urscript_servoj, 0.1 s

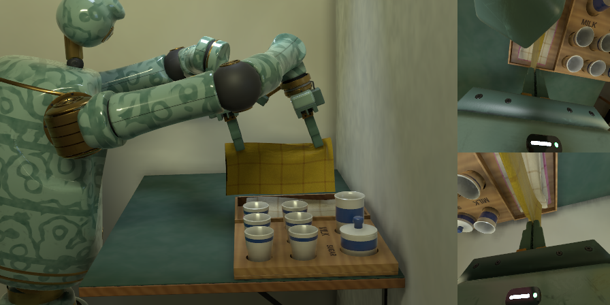R joints 120 28 -92 84 -132 110 38, 645 -160 180, 31 -9 -94, 31 95 1, 2. L joints 119 -3 -83 89 126 -113 111, 476 -109 178, 25 -8 -97, -33 -95 -1, 2. Torso joints 192. Base. Camera 56 -1489 467, 27 94 -21, 96 -28 -4
servoj([2.0897, 0.4863, -1.6024, 1.4579, -2.2999, 1.9204, 0.6554]) # right
rq_move(251) # right
servoj([2.0694, -0.0593, -1.4530, 1.5592, 2.1907, -1.9713, 1.9384]) # left
rq_move(251) # left
set_torso([0.192])
set_base([0.000, 0.000, 0.0000])

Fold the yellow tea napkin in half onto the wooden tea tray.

servoj([2.0898, 0.4877, -1.6027, 1.4574, -2.3007, 1.9194, 0.6549]) # right
servoj([2.0685, -0.0621, -1.4530, 1.5546, 2.1907, -1.9714, 1.9356]) # left
rq_move(253) # left
set_base([0.000, 0.000, -0.0006])
